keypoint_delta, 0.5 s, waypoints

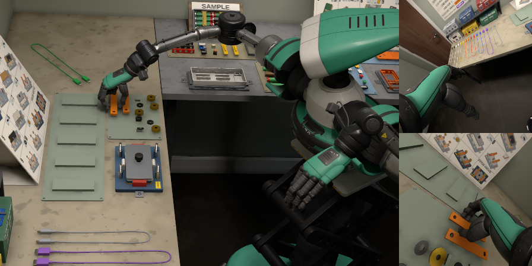R -167 1227 1846, 1 100 1, -99 1 -13, 24, tips 15 27 124, 24 68 125, 6 64 125, -10 40 66, -22 39 59. L 353 989 1181, -1 100 1, 88 0 47, 96, tips 15 12 123, 21 -106 124, 4 -106 125, -13 -107 122, -28 -104 102. Base. Camera 1247, 6 58 81, 100 -10 0

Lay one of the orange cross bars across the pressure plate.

R500500500478500497522499503t503529490i499486496m499486494r500500498l501500497 L500500500 B500500500
